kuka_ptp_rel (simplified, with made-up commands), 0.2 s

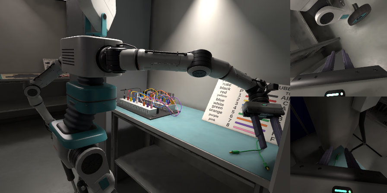R joints 94 54 -127 39 78 -96 -58, 369 -725 938, -54 -49 -68, -67 74 0, 50. L joints -52 17 11 74 113 -27 -30, 63 372 513, 49 -19 -85, -77 36 -52, 30. Torso joints 374. Base. Camera -325 -834 1207, 65 73 -21, 75 -65 5

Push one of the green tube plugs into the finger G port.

R: PTP_REL {A1 -1.73, A2 -0.04, A3 0.38, A4 -0.24, A5 -0.01, A6 1.45, A7 0.25}
L: PTP_REL {A1 0.04, A2 -0.05, A3 0.07, A4 -0.10, A5 0.06, A6 -0.11, A7 -0.14}
